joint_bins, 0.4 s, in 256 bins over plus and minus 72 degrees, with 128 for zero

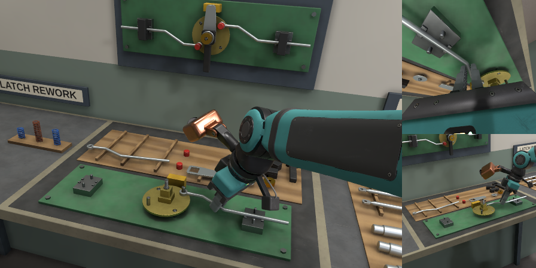R joints -32 -23 135 16 47 -37, 395 257 33, 21 36 -91, -87 50 0, 11. Camera -164 187 480, 87 18 -45, 23 -97 5

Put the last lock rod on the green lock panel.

127 127 125 126 131 133 42
